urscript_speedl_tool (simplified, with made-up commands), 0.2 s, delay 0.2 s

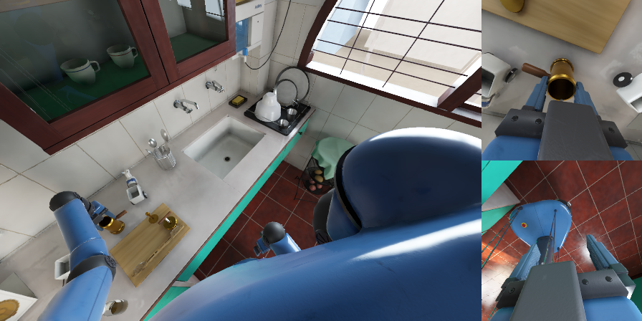R 116 851 154, 0 100 0, 88 0 48, 94. L -612 792 245, 0 100 0, -49 0 -87, 53. Base. Camera 1703, 0 80 60, 100 0 0

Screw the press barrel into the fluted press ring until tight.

right: speedl(in_tool([0.000, 0.000, 0.000, 0.00, 0.00, 0.00]), a=5)
right: rq_move(0)
left: speedl(in_tool([0.000, 0.000, 0.000, 0.00, 0.00, 0.00]), a=5)
left: rq_move(76)
set_base([0.000, 0.000, 0.00])
